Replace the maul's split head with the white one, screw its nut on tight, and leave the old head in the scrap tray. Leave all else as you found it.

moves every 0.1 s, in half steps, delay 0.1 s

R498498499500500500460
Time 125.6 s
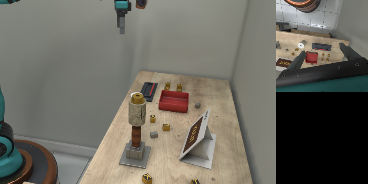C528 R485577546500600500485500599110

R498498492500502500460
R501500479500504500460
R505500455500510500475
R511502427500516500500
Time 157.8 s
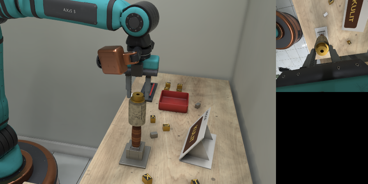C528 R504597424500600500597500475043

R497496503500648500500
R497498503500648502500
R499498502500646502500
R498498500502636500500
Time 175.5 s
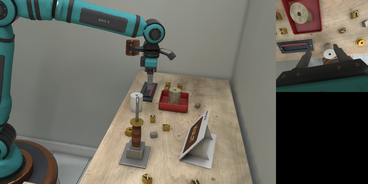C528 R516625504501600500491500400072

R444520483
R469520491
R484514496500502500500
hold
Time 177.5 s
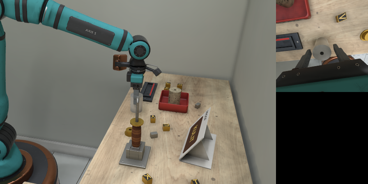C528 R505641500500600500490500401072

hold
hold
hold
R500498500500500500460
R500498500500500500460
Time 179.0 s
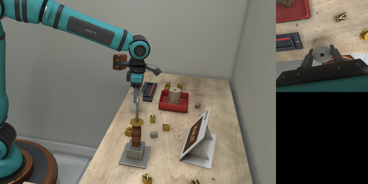C528 R505639499500600500490500401053

R498464500
hold
hold
R500494498
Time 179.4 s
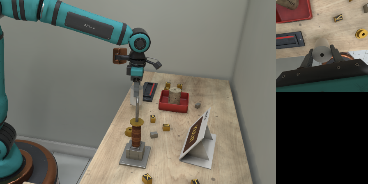C528 R505633500500600500490500401053

hold
hold
R498484499
R498470492500502500500
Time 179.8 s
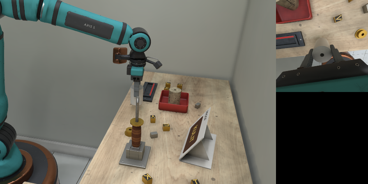C528 R505633499500600500490500401053

R498446476500504500500
R499426455500508500500
R497412431500512500500
R497406414500516500500
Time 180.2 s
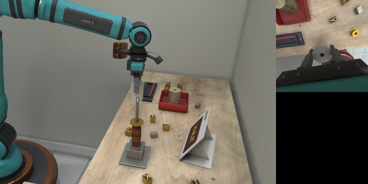C528 R505624495500600500487500401053

R496408402500518500500
R496410396500520500500
R497412391498520499500
R497414389498520499500
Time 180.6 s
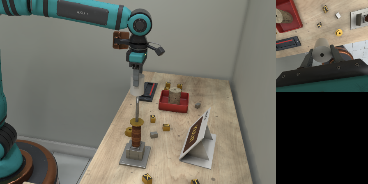C528 R505610480500600501477501403053

R496416387498520500500
R496418386498522500500
R496420386498522500500
R497422383498522500500
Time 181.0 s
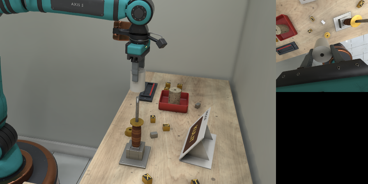C528 R505597461500600501466500406053

R497426383498522500500
R497428381500522500500
R495436382500520500500
R496446386498520500500
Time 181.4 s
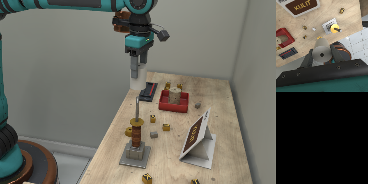C528 R504585442500600501455501411053

R495466400498516499500
R496484420498514499500
R497504447
R499514469
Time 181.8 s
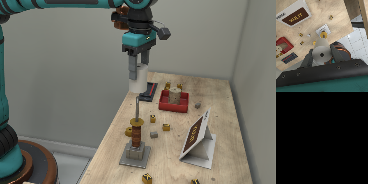C528 R504580426500600501447501415053

R497514488498502500500
hold
R496500501
hold
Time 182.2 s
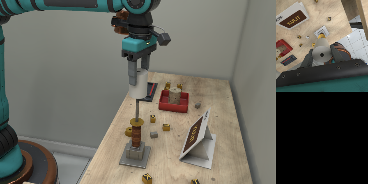C528 R504582423500600500446500416053

hold
R499504502
R499510502
R499516502
R499520502
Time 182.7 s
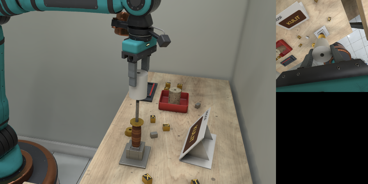C528 R504584423500600500446500416053

R496520501
R496522501
R496524501
R499522502
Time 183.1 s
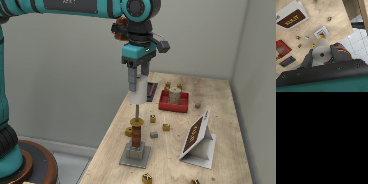C528 R504588423500600500446500416053

R499514502
R499510502
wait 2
R498504500
R498496500
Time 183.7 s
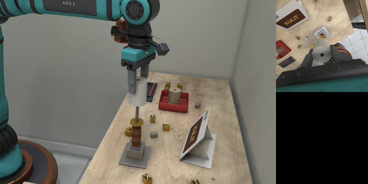C528 R504589423500600500446500416053

R498490500
R499484502
R499482502
hold
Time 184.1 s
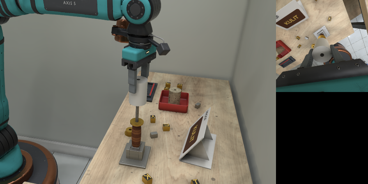C528 R504588423500600500446500416053

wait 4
R497496503
hold
hold
R497500503
R497506503
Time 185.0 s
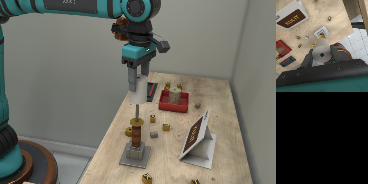C528 R504587423500600500446500416053

R497514503
R498518500
R498512500
R498510500
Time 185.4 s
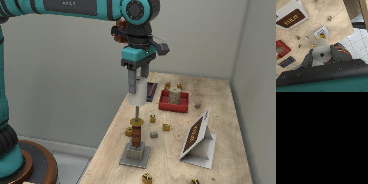C528 R504589424500600500446500416053

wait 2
R498502500
R498496500
R498488500
R499482502
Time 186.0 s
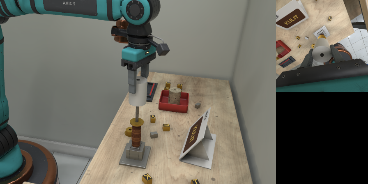C528 R504589423500600500446500416053

hold
R497486503
hold
hold
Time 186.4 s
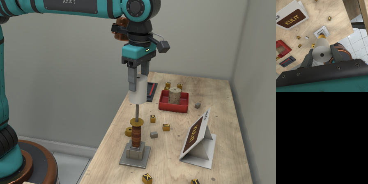C528 R504587424500600500446500416053

hold
R499502502
R499506502
R498514500
R496518501
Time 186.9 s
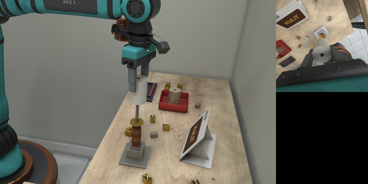C528 R504588424500600500446500416053

R496514501
hold
hold
hold
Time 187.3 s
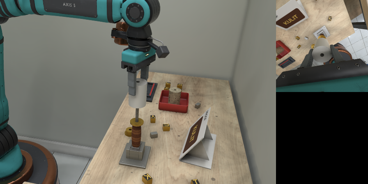C528 R504591423500600500446500416053

hold
R499506502
R499520502
R499544502
R498562500
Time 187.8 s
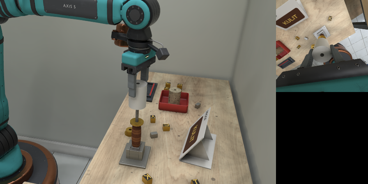C528 R504593424500600500446500416053

R496568501
R496562501
R497546503
R499532502
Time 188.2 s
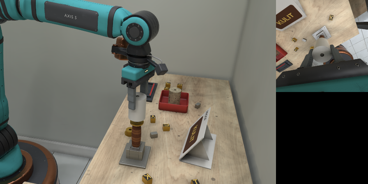C528 R504604423500600500446500416053

R499516502
hold
hold
R496500501500500500515
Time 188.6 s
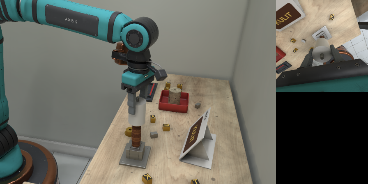C528 R504607424500600500446500416053

hold
hold
hold
R499496502
R499486502
